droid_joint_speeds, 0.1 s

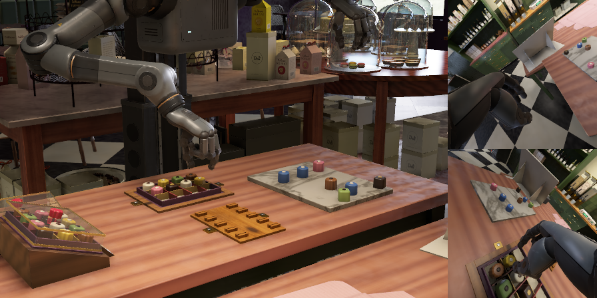R joints -22 62 -5 126 48 -47 10, 446 -345 66, 1 1 -100, 94 34 1, 18, tips 17 22 124, 26 70 125, 6 44 75, -13 40 67. L joints 66 111 -59 132 -98 56 -131, 450 244 291, 0 0 -100, -100 0 0, 32, tips 17 -23 124, 26 -71 125, 6 -71 124, -15 -72 121. Torso joints 752. Camera 1509 -1359 506, -67 69 -27, 72 70 -1

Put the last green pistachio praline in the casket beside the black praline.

[0.80, -0.07, -0.37, -0.22, -0.09, -0.36, 0.32, 0.81, 0.000, 0.000, 0.000, 0.000, 0.000, 0.000, 0.000, 0.000, 0.000, 0.000, 0.000, 0.000, 0.00, -0.01, 0.00, -0.01, 0.00, 0.00, 0.00, 0.67, 0.000, 0.000, 0.000, 0.000, 0.000, 0.000, 0.000, 0.000, 0.000, 0.000, 0.000, 0.000, 0.000]
